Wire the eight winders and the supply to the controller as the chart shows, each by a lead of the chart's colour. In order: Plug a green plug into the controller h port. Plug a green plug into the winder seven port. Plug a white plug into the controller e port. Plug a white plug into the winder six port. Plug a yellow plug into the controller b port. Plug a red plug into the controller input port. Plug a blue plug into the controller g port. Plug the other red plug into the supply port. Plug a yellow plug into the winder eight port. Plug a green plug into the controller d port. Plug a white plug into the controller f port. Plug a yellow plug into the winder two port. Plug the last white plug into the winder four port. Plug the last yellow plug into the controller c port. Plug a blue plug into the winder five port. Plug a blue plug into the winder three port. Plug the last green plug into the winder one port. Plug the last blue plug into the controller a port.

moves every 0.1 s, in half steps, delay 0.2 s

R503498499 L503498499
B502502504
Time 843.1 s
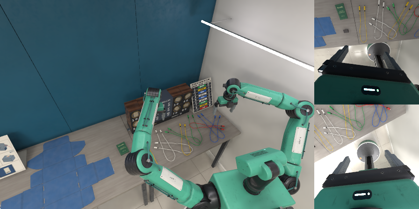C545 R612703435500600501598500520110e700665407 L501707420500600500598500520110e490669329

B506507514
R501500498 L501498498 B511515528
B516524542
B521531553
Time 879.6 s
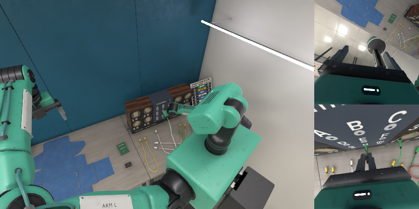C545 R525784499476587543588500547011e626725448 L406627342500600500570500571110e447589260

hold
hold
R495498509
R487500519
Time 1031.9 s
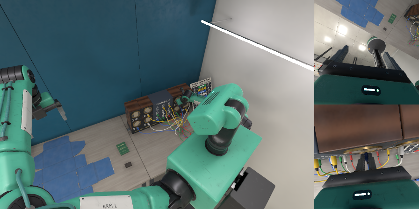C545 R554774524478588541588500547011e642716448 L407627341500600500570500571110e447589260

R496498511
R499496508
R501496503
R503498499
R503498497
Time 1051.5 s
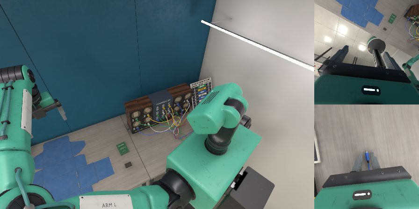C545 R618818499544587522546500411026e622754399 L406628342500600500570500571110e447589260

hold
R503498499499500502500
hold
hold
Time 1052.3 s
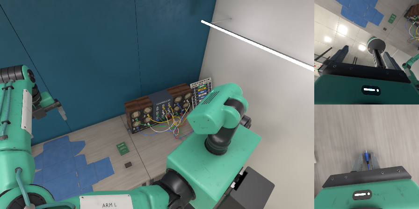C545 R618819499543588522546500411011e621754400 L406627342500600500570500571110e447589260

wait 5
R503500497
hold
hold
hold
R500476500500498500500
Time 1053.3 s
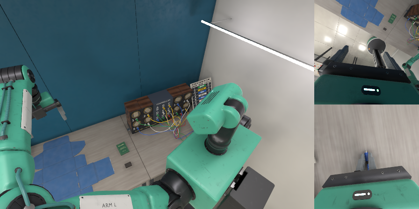C545 R618819499543588522546500411011e622754399 L406627342500600500570500571110e447589260

R498448499500496500500
R492418497500490500500
R482402490500482500500
R466400482500474500500
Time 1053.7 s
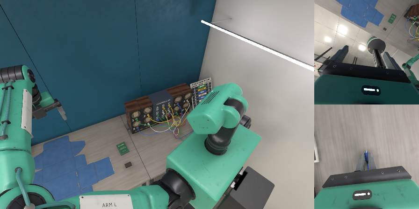C545 R618813499542588523548500412011e624754398 L406627342500600500570500571110e447589260

R450404474500470500500e526496486
R435416467500466500500
R426426463500462500500
R417438460498460499500
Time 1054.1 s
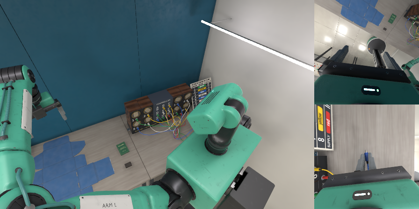C545 R609793495537587531563500423011e629753394 L406627342500600500570500571110e447589260

R413444459498458499500
R410450455500456500500e508496501
R406456454499454502500e509496503
R404462453499454502500e501498509
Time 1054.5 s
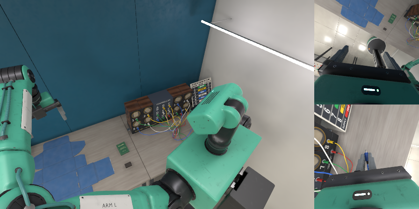C545 R592780488527587540583500444011e631753392 L406628342500600500570500571110e447589260

R402466453499454502500e493500513
R400466454500452500500e490500518
R399466456500452500500e483500524
R400470460500454500500e474500531
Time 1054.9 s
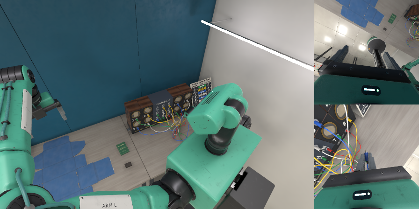C545 R572772478512587547597500474011e631753394 L406627342500600500570500571110e447589260

R395472467499454502500e465502539
R389476478499456502500e452502545
R388482492499458502500e444500550
R388490509499460502500e436496554
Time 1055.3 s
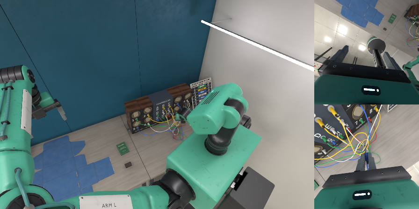C545 R550766471497587549600500507011e624753401 L406628342500600500570500571110e447589260

R393498526499464502500e436492556
R402508544499466502500
R414514558500470500500
R433516570500478500500
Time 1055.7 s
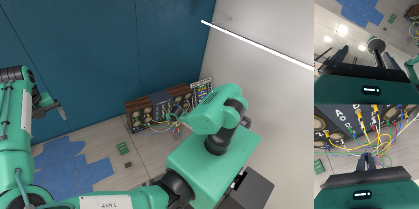C545 R526764475484587546594500534011e612752413 L406628342500600500570500571110e447589260

R451514574499484502500
R470510560499490502500
R483504541
R493500519
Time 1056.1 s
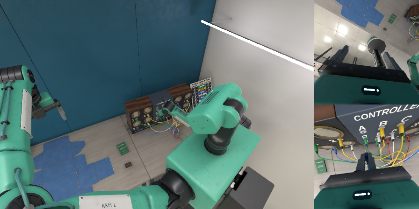C545 R513768489477588542588500548011e603748422 L406628342500600500570500571110e447589260

hold
hold
hold
hold
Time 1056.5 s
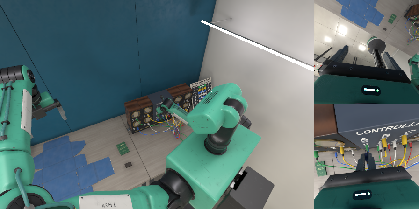C545 R511768492477588542587500549011e602747424 L406627342500600500570500571110e447589260

hold
R502498501
R502498501
R504498501
hold
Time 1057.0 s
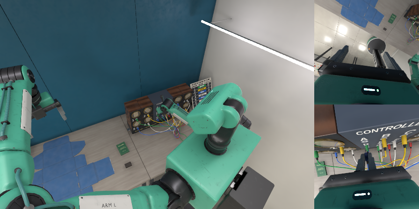C545 R511768492477588542587500549011e602747424 L406628342500600500570500571110e447589260

hold
hold
R494500511502502501500
R489500519
R488498523
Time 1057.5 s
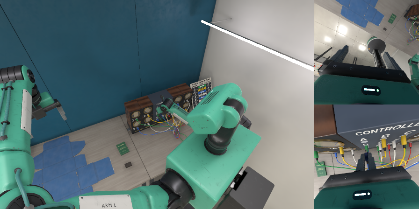C545 R512768493477588542587500549011e601747424 L406628342500600500570500571110e447589260

R491498520
R492498516
R493498513
R495498513
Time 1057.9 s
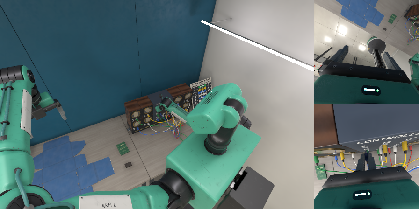C545 R509768497477587543588500548011e598746426 L406628342500600500570500571110e447589260

R495498515
R494498517
R491498518
hold
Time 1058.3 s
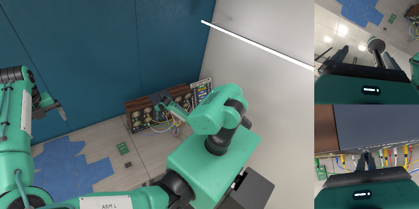C545 R508768499477588542588500548011e596745428 L406627341500600500570500571110e447589260

R496498511
R499498508
R501498503
R503498499
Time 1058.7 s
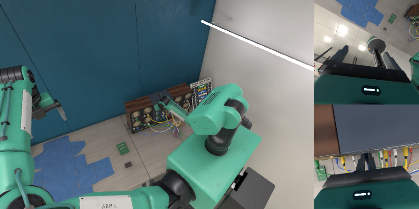C545 R507768500478588542588499548011e596745428 L406627342500600500570500571110e447589260

R503498497
R503498497
hold
R503498497
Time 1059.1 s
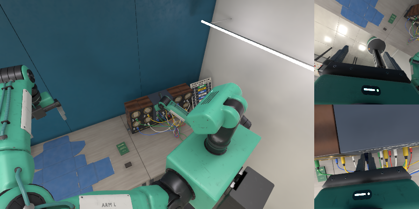C545 R507768500477587543588500548011e597745427 L406628342500600500570500571110e447589260

hold
R503498497500500500521
hold
hold
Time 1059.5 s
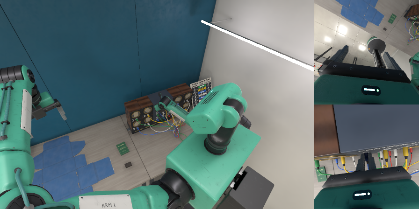C545 R507768500477587543588500548011e597745427 L406628342500600500570500571110e447589260

hold
R503498497
R512492483
R522486463
